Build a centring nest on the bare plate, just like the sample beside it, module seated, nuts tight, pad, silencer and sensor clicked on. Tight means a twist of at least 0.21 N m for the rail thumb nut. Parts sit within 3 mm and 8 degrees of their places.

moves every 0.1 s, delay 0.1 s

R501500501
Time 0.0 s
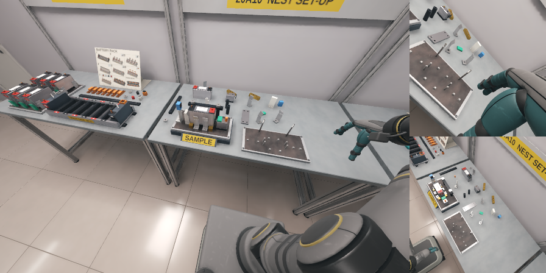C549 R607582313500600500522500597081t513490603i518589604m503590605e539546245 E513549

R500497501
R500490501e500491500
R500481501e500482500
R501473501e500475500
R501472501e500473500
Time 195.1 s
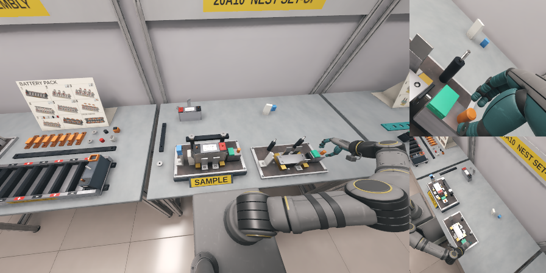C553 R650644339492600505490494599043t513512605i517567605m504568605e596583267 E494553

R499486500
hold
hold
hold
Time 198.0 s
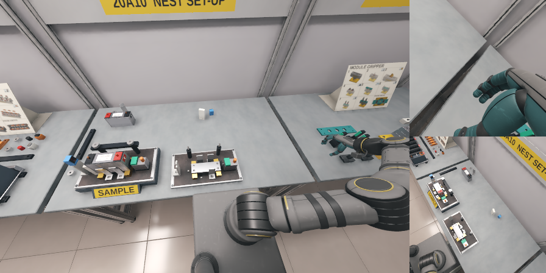C553 R650640339492600505490494599050t513508605i517571605m504571605e597582267 E494553

B500489500
hold
hold
hold
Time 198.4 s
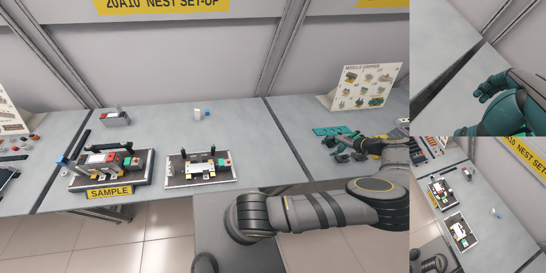C553 R650640339492600505490494599050t513508605i517571605m504571605e595582267 E494553

hold
R491497505500498499500
R481494510500496499500
R467492517500493498500
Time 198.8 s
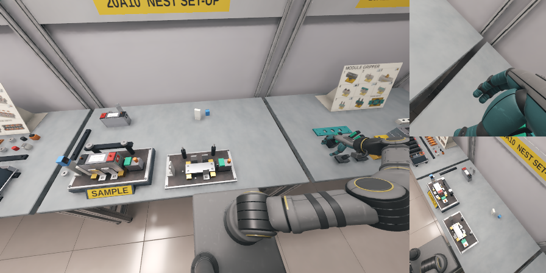C553 R648640339493600505489494599050t513508605i517571605m504571605e595580266 E494553

R456492522500491498500
R446493527500489497500
R440494530500487497500
R437496531500486496500
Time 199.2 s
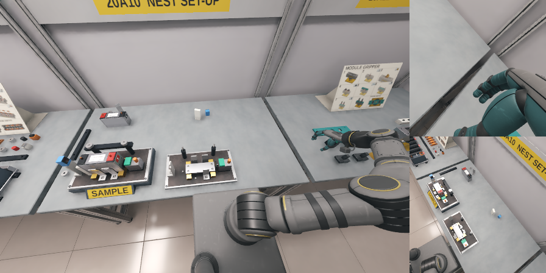C553 R634637346495600505478494597050t513508605i517571605m504571605e590573266 E494553

R436497532500486496500
R436498532500486497500
R436499532501486497500
R436499532501486497500
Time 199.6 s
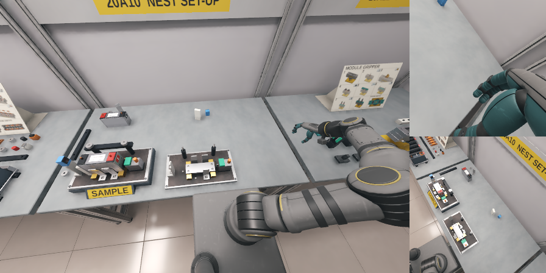C553 R614636357499600504463496593050t513508605i517571605m504571605e586567269 E494553

R436499532501487496500
R436499532501487497500
R436500531501487497500
R436501531502486497500
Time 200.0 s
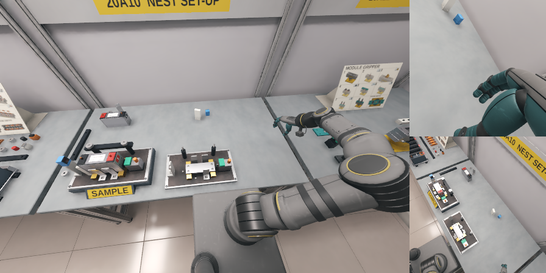C553 R593636367502600505449497586050t513508605i517571605m504571605e582564275 E494553

R436501532502486497500
R436501532502486497500
R437501532502486497500
R437501531502486497500
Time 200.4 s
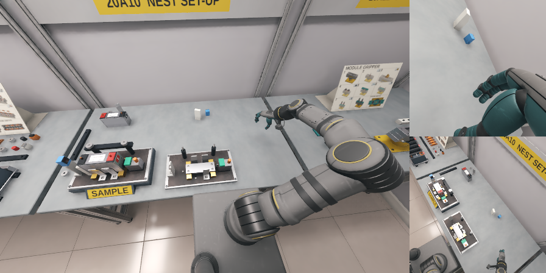C553 R572637377505600508436497577050t513508605i517571605m504571605e578564284 E494553

R436502531502487497500
R436502531503487497500
R437502531503487497500
R437502531503486497500
